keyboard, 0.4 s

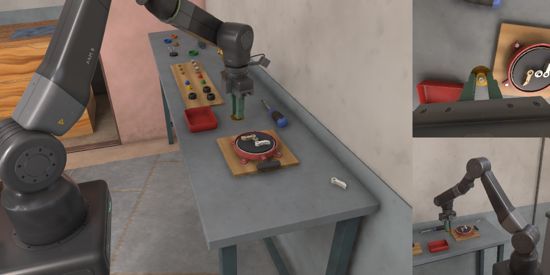R 66 470 877, 0 100 -1, 41 -1 -91, 21. Base. Camera 542, -3 53 84, 100 6 0

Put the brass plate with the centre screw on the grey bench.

> a5 f43 w13 q1 x5
